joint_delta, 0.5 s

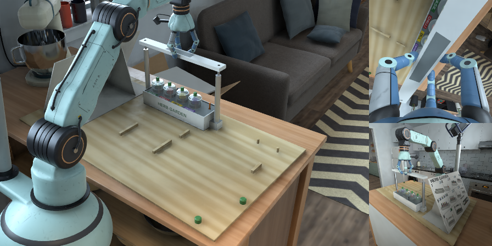R joints -5 34 49 -1 89 8, 595 48 264, 0 0 -100, 100 -6 0, 44, tips 0 -36 147, 23 15 145, -22 15 145. Torso joints 280. Base. Camera -557 -840 889, 67 51 -54, 60 -80 0

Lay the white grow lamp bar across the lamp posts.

R500498536500466501485t500514496i500491498m499491499
